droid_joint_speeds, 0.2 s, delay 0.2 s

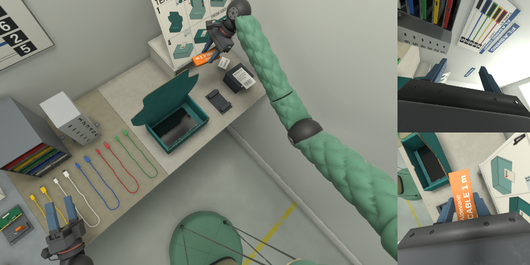R joints 40 19 -18 75 52 -103 102, 907 -243 259, -1 41 -91, 99 11 4, 43. L joints -28 8 19 121 -49 17 -14, 545 428 259, 98 -7 20, -19 17 97, 76. Torso joints 945. Base. Camera 411 126 956, 25 -25 -93, -40 -91 14

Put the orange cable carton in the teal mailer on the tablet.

[-0.14, 0.29, -0.46, 0.38, 0.40, 0.21, 0.36, 0.69, 0.14, 0.61, -0.63, 0.25, 0.77, -1.52, 0.38, 0.37, 0.002, 0.000, 0.000, 0.00]
